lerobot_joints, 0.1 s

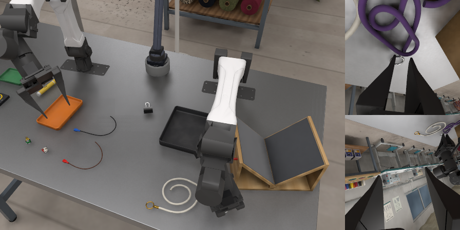R joints 9 8 92 38 53 -24, 466 -147 1044, 44 68 -59, -78 62 13, 66. L joints -1 51 55 66 110 26, 533 345 872, 14 34 -93, -49 84 23, 21. Camera 962 318 1645, -66 -18 -73, -25 97 -1
{"right_j1.pos": 9.0, "right_j2.pos": 7.7, "right_j3.pos": 91.9, "right_j4.pos": 38.2, "right_j5.pos": 53.2, "right_j6.pos": -24.1, "right_grip.pos": 88, "left_j1.pos": -0.6, "left_j2.pos": 50.6, "left_j3.pos": 54.6, "left_j4.pos": 66.0, "left_j5.pos": 109.7, "left_j6.pos": 25.8, "left_grip.pos": 28}

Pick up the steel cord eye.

{"right_j1.pos": 9.0, "right_j2.pos": 7.7, "right_j3.pos": 91.9, "right_j4.pos": 38.2, "right_j5.pos": 53.2, "right_j6.pos": -24.1, "right_grip.pos": 88, "left_j1.pos": -0.6, "left_j2.pos": 49.9, "left_j3.pos": 56.6, "left_j4.pos": 64.3, "left_j5.pos": 109.7, "left_j6.pos": 25.8, "left_grip.pos": 28}
